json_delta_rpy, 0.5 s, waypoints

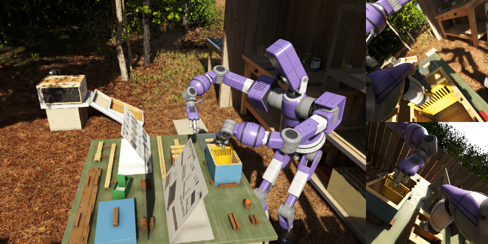R 506 -343 213, 7 11 -99, 55 83 14, 29, tips 15 24 124, 23 69 125, 6 69 125, -10 40 67. L 448 -175 153, -6 -6 -100, 54 83 -8, 0, tips 15 -40 124, 23 -52 125, 6 -53 125, -10 -43 56. Base. Camera 1542 707 988, -60 -67 -44, -75 66 1

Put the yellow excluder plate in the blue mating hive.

{"right": {"position": {"x": -0.1, "y": 0.0, "z": 0.1}, "thumb": {"thumb_x": 0.0, "thumb_y": -0.2, "thumb_z": 0.1}, "index": {"index_x": 0.0, "index_y": 0.2, "index_z": 0.0}, "middle": {"middle_x": 0.0, "middle_y": 0.2, "middle_z": 0.1}, "ring": {"ring_x": 0.0, "ring_y": 0.0, "ring_z": 0.1}}, "left": {"position": {"x": 0.1, "y": 0.0, "z": -29.2}, "rotation": {"roll": 0.0, "pitch": -0.1, "yaw": 0.0}, "thumb": {"thumb_x": 1.3, "thumb_y": -15.0, "thumb_z": -5.3}, "index": {"index_x": -1.9, "index_y": 9.0, "index_z": -4.0}, "middle": {"middle_x": -0.8, "middle_y": 6.7, "middle_z": -4.1}, "ring": {"ring_x": 0.0, "ring_y": 0.8, "ring_z": 0.5}}, "base": {"forward": -0.1, "left": 0.2, "turn_left": 0.0}}
